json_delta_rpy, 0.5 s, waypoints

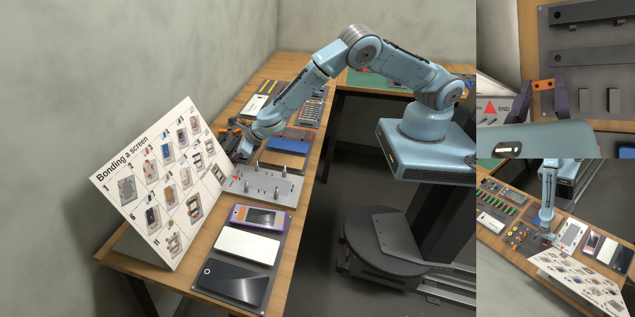R 747 190 23, 64 -3 -77, -5 -100 -1, 35. Base. Camera 582 1012 619, 15 -79 -60, -99 -17 -3

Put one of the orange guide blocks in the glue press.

{"arm": {"position": {"x": -7.2, "y": 5.2, "z": 53.0}, "rotation": {"roll": 0.0, "pitch": -0.1, "yaw": -4.9}, "grip": 0.37}}
